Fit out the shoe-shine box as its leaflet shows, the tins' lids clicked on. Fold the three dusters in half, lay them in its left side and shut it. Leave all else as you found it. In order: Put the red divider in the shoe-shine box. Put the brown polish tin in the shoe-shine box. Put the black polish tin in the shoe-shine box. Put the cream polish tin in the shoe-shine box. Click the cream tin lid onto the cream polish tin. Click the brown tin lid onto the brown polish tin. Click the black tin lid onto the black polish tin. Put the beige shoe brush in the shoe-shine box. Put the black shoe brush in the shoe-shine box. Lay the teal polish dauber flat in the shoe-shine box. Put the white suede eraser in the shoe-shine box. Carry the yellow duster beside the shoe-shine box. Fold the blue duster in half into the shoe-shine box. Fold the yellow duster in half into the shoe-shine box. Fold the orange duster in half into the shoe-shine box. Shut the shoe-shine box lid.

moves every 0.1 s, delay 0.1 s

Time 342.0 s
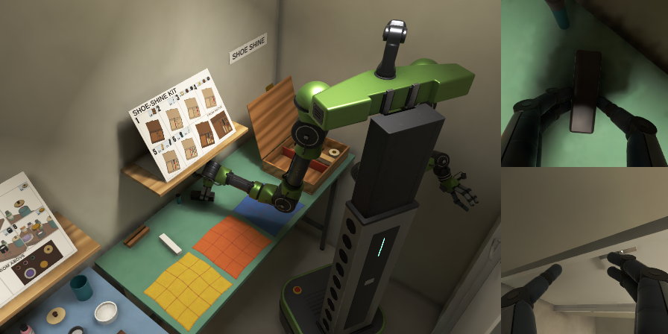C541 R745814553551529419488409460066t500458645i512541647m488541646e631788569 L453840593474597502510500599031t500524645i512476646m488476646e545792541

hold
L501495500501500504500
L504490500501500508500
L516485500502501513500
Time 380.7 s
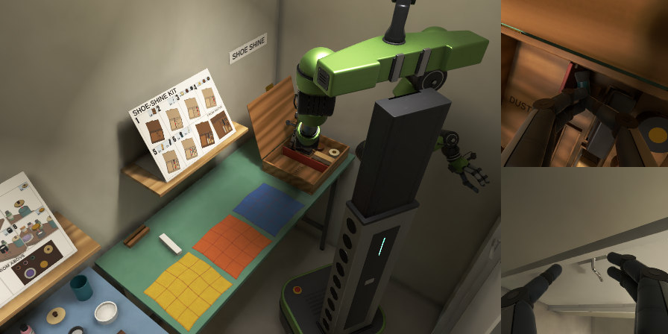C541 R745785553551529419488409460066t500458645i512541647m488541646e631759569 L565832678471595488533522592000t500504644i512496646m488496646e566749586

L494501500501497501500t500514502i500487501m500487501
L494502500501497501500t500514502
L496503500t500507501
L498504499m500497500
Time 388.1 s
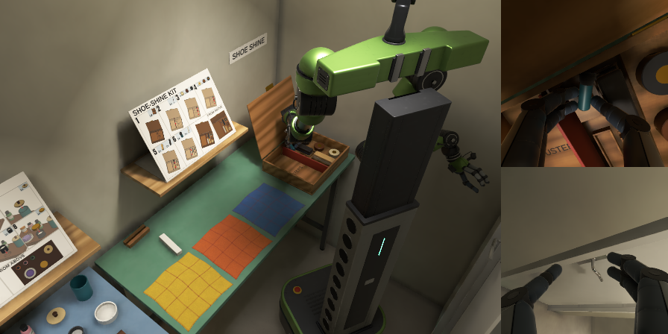C541 R745785553551529419488409460066t500458645i512541647m488541646e631759569 L564835680484599501593515533017t500518645i512484646m488484646e559742595

L498501497494505501500
L498501498
L499501498
hold
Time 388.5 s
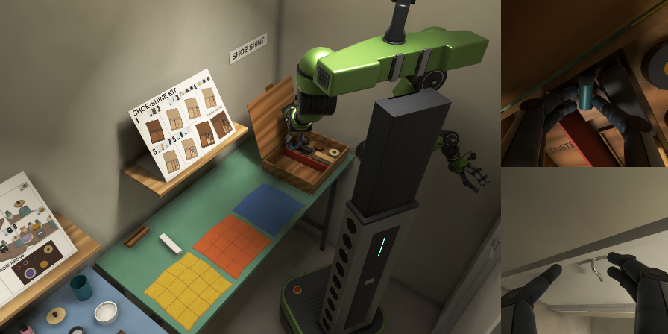C541 R745785553551529419488409460066t500458645i512541647m488541646e631759569 L564835680482598495595518526021t500520645i512482646m488482646e559737601

hold
hold
L499500499m500498500
Lt500496500i500503500m500503500
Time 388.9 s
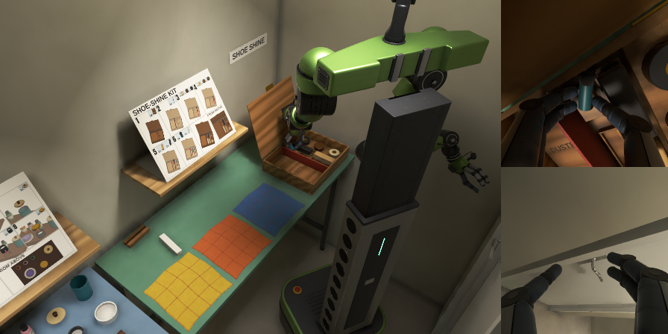C541 R745785553551529419488409460066t500458645i512541647m488541646e631759569 L564836680482598495595518526020t500520645i512482646m488482646e559736602

Li500504500m500504500
Lt500496500i500504500
Lt500499500i500501500m500501500
Lt500496498i500502499m500502499
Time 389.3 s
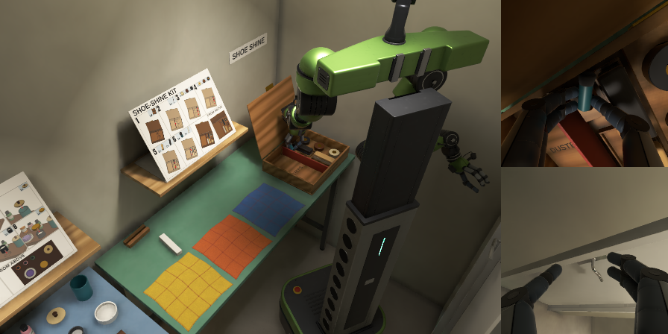C541 R745785553551529419488409460066t500458645i512541647m488541646e631759569 L564836680483598495595518526017t500518646i512484647m488484647e559736602

hold
Lt500495499i500503499m500504499
hold
Lt500496499
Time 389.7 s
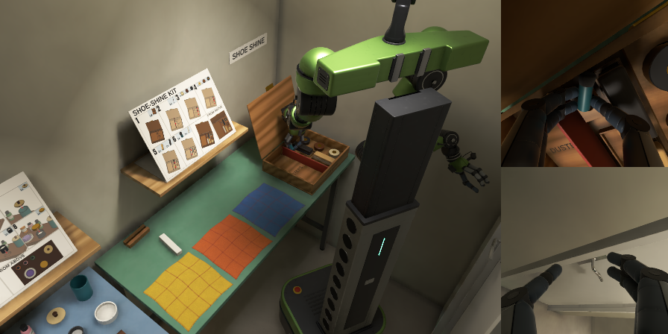C541 R745785553551529419488409460066t500458645i512541647m488541646e631759569 L564836680483598495595518526016t500517645i512484646m488484647e559736602

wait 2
L500499499
L500498498
L501497498
L502497497
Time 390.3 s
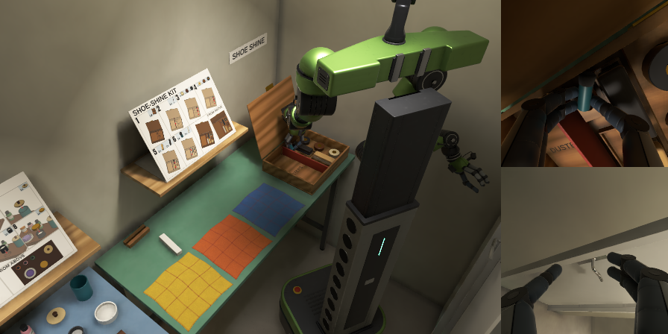C541 R745785553551529419488409460066t500458645i512541647m488541646e631759569 L564835680483598495595518526016t500517645i512484646m488484647e559737601

L502496497
L502496496
L502495497
L502496497i500503499
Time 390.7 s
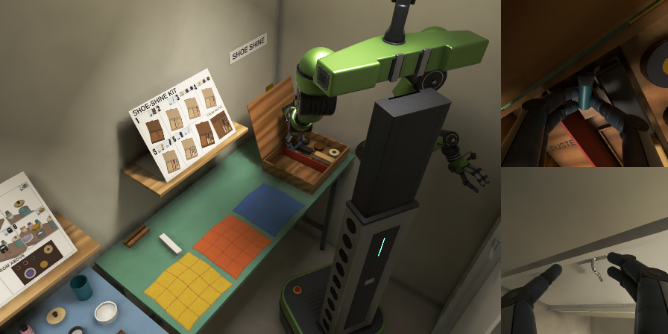C541 R745785553551529419488409460066t500458645i512541647m488541646e631759569 L565834679483598495595518526013t500515645i512485646m488486646e559739599

L501497497i500503499
hold
hold
hold
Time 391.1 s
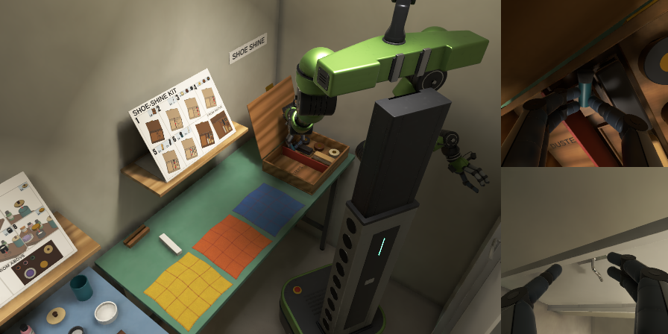C541 R745785553551529419488409460066t500458645i512541647m488541646e631759569 L565834679482598495595518526010t500513644i512486646m488487646e559740598

L500500498500499500500t500498500
L501500498499498500500
L501500497m500501500
L501500497498498500500i500502500m500502500
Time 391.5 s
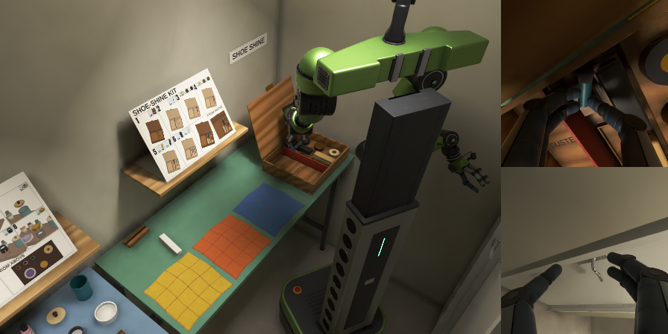C541 R745785553551529419488409460066t500458645i512541647m488541646e631759569 L565834678483598494594519527008t500512644i512487646m488487646e559740598

L500501497
L500502497i500503500
hold
L499503497
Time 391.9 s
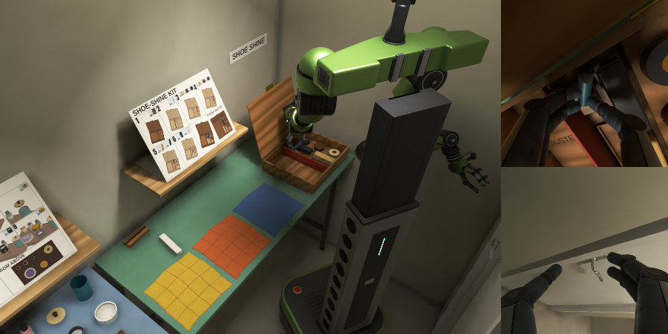C541 R745785553551529419488409460066t500458645i512541647m488541646e631759569 L565834678483598492594519528008t500512644i512487646m488488646e559739599

L499504497
hold
L500504497t500499500
Lm500502499
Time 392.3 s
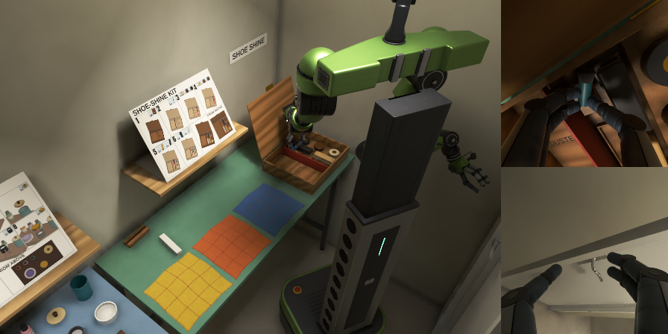C541 R745785553551529419488409460066t500458645i512541647m488541646e631759569 L565834678482598492594519528008t500512644i512487646m488488646e559738600

hold
hold
hold
Li500501500m500501500
L499504497t500501500i500501500m500500501
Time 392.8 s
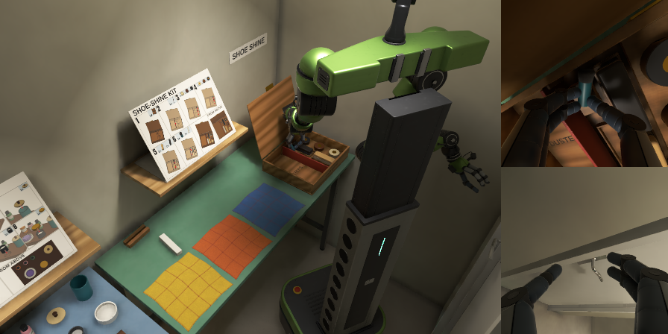C541 R745785553551529419488409460066t500458645i512541647m488541646e631759569 L565834678482598492594519528008t500512644i512487646m488488646e559738600

Lt500502500i500499500m500498500
Lt500503500i500498500m500498500
L500503498
hold
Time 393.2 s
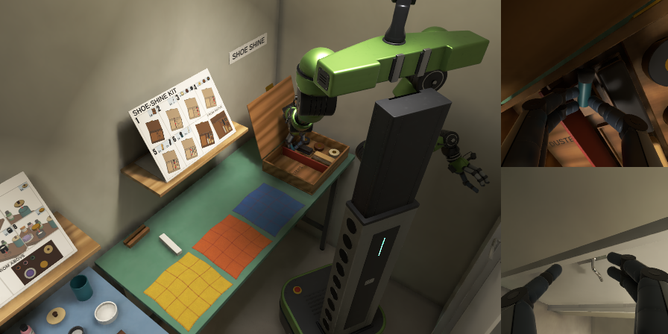C541 R745785553551529419488409460066t500458645i512541647m488541646e631759569 L565835678483598492594519528013t500515644i512483646m488485646e559738600

L500500499499500499500
hold
L499500499498500499500i500503499m500502499
L499500498498499500500t500495498i500506498m500505498
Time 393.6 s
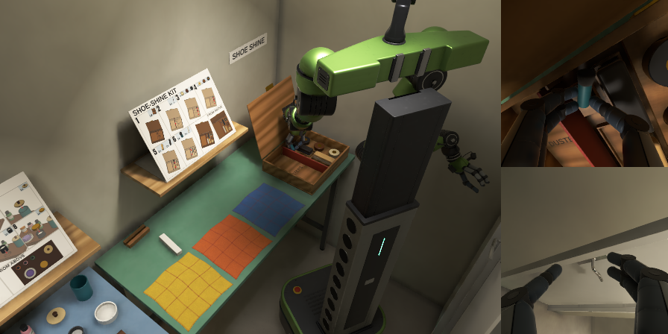C541 R745785553551529419488409460066t500458645i512541647m488541646e631759569 L565835678483598491594519528015t500515644i512483647m488485646e559736602

L500500498498499500500t500492497i500508497m500507497
Lm500507498
L500500497i500507498
L500500497
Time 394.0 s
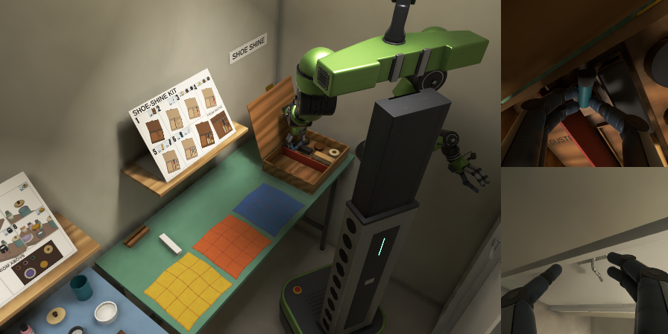C541 R745785553551529419488409460066t500458645i512541647m488541646e631759569 L565835678483598489594519529012t500514644i512484646m488486645e559734604

L500500496
L500500497
hold
hold
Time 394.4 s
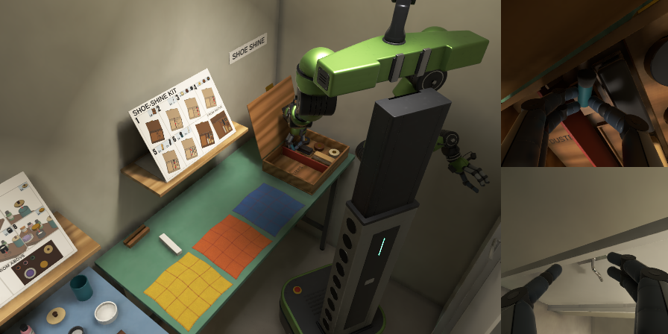C541 R745785553551529419488409460066t500458645i512541647m488541646e631759569 L565835678483598489594519529011t500513643i512484646m488488645e559735603

hold
hold
L500501499502500500500
L501501499503500499500
hold
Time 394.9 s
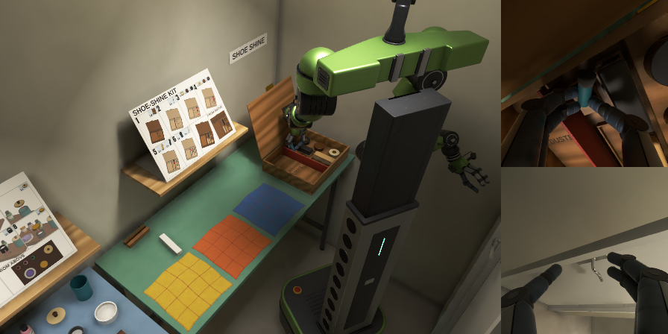C541 R745785553551529419488409460066t500458645i512541647m488541646e631759569 L565835678483598490594519529011t500513643i512484646m488487645e559736602

L501501499i500508497m500504499
L501501500501501500500
hold
hold
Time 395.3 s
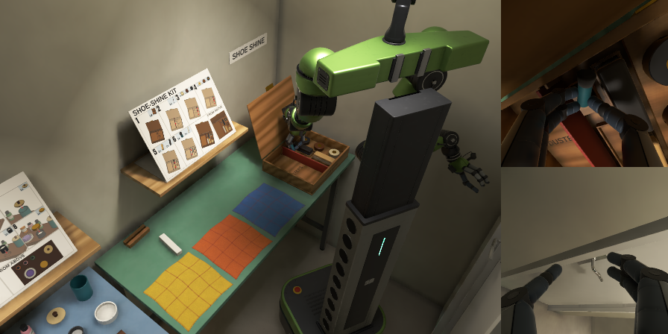C541 R745785553551529419488409460066t500458645i512541647m488541646e631759569 L565835678484598491594518529011t500513643i512483646m488487645e559737601

L501501499
hold
hold
hold
L500501499501500500500t500496499i500508498
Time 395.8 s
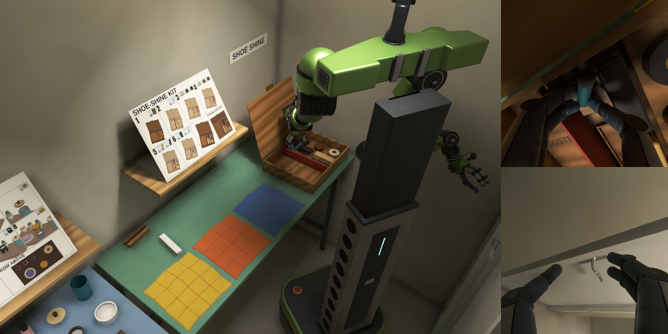C541 R745785553551529419488409460066t500458645i512541647m488541646e631759569 L565835678484598492594518529011t500512643i512483646m488487646e559737601

L500500498t500497499i500507498m500504499
L500500498503503500500t500498500
L500500497504506501500m500503499
L501501497505510501500i500506498
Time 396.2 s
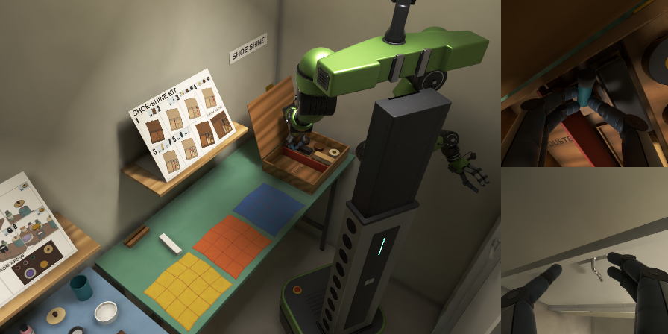C541 R745785553551529419488409460066t500458645i512541647m488541646e631759569 L565835678483598493594518528011t500513644i512483646m488487645e559740598

L501501497505513501500
L501501497506515500500m500502500
L501501497506517500500t500498499
L501501497506519500500i500505499
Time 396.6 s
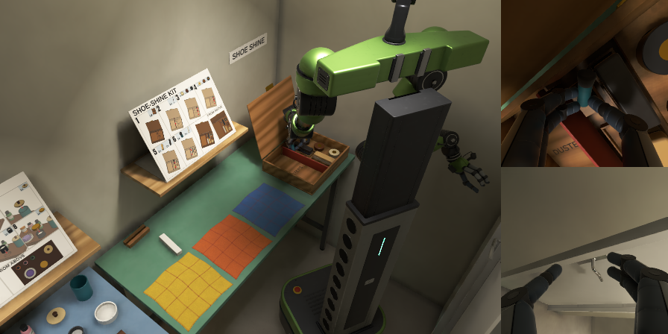C541 R745785553551529419488409460066t500458645i512541647m488541646e631759569 L566835677482598502597518515011t500513644i512484646m488487646e560744593

L501501497505520500500
L501501497504521499500
L501501497504521499500
L501501498503521499500
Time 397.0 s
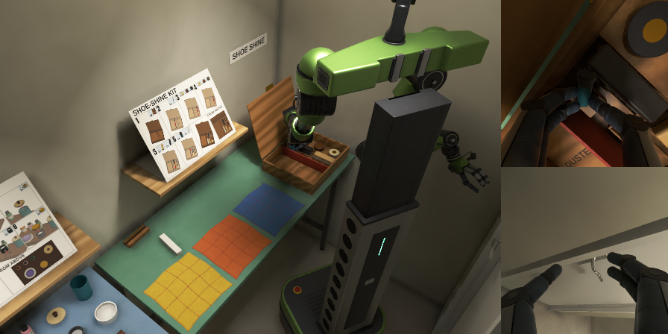C541 R745785553551529419488409460066t500458645i512541647m488541646e631759569 L566835677483598511598517493011t500514644i512483646m488487646e559746591

L501501498502521499500
L501501498501521499500
L501500498501521499500
L501500499501520499500
